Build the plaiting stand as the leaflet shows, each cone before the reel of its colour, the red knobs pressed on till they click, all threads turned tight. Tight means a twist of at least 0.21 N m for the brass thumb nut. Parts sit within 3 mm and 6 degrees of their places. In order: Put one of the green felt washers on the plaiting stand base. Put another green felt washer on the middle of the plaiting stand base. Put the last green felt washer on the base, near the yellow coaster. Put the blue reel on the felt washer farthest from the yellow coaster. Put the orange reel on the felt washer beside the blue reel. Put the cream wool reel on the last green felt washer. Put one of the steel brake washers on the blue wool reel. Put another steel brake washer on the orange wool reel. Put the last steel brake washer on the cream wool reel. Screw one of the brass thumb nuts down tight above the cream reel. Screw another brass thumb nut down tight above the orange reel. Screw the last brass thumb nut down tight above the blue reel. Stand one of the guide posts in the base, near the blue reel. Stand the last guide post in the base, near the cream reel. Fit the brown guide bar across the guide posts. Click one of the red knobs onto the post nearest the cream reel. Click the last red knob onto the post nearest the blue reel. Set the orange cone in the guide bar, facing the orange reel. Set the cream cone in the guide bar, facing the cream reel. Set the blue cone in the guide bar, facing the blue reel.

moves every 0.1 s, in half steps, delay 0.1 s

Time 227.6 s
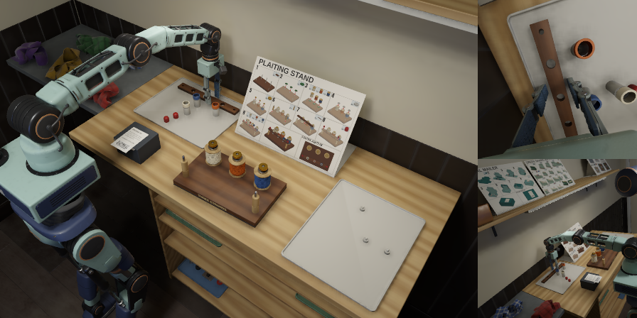C544 R473766612500600500440499420047e419674547

hold
R500500500
hold
R500500500500500500478
hold
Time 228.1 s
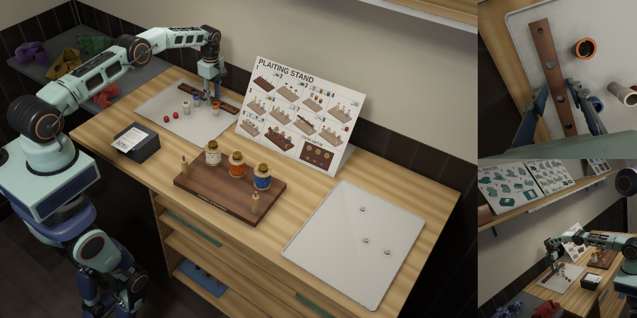C544 R473768612500600500440500420047e419675547

hold
hold
hold
hold
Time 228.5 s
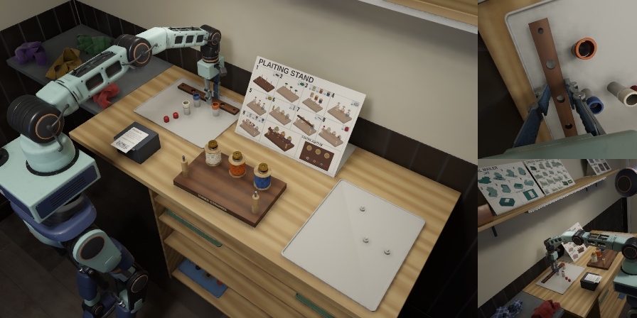C544 R473767612500600500440500420033e419674547

R500496500
R500480500
R500456500
R499424498
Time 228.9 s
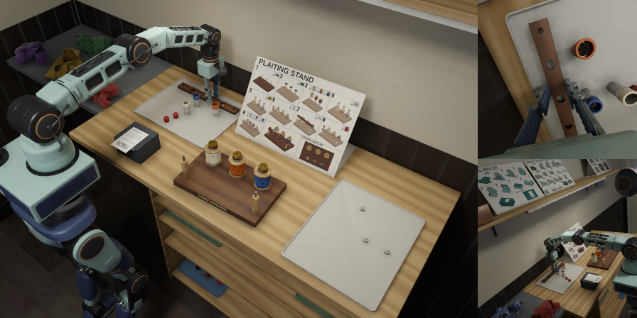C544 R474766612500600500440500420033e419673547

R499402492
R493406468500500500500
R487424438
R482450406
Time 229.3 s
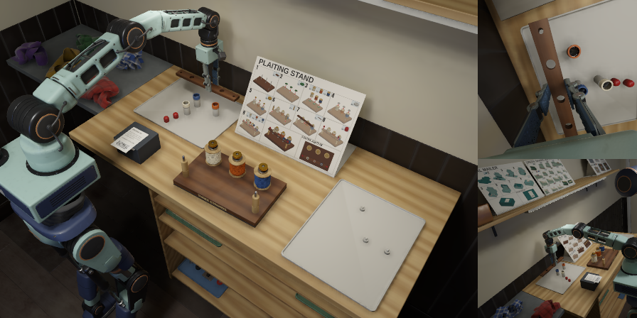C544 R473748609500600500440500420033e416657545

R483476383498498501500
R490488369
R499488368
R508488371499498503500
